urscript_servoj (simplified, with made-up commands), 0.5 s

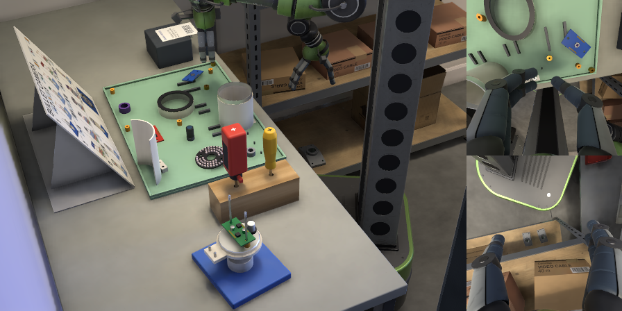R joints 20 -11 38 -22 -58 -30, 115 -246 655, 6 15 -99, 91 40 12, 126, tips 0 -75 146, 12 74 147, -12 74 147. L joints -5 -11 108 36 -87 106, 397 134 985, -2 5 -100, 16 -99 -5, 22, tips 0 20 145, 12 -19 147, -12 -19 147. Torso joints 839. Base. Camera 106 1667 1902, 12 -77 -63, -99 -12 -4
right: servoj([0.3481, -0.1841, 0.6596, -0.3809, -1.0137, -0.5212])
right: rq_move(0)
right: set_thumb([0.000, -0.075, 0.146])
right: set_index([0.012, 0.074, 0.147])
right: set_middle([-0.012, 0.074, 0.147])
left: servoj([-0.0920, -0.1940, 1.8928, 0.6254, -1.5264, 1.8558])
left: rq_move(211)
left: set_thumb([0.000, 0.020, 0.145])
left: set_index([0.012, -0.019, 0.147])
left: set_middle([-0.012, -0.019, 0.147])
set_torso([0.839])
set_base([0.000, 0.000, 0.0000])

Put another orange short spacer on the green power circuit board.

left: servoj([-0.3390, -0.0714, 1.5796, 0.6439, -1.4130, 1.6883])
left: rq_move(212)
left: set_thumb([0.000, 0.020, 0.146])
left: set_index([0.012, -0.018, 0.146])
left: set_middle([-0.012, -0.018, 0.146])
set_base([0.000, 0.000, -0.0001])
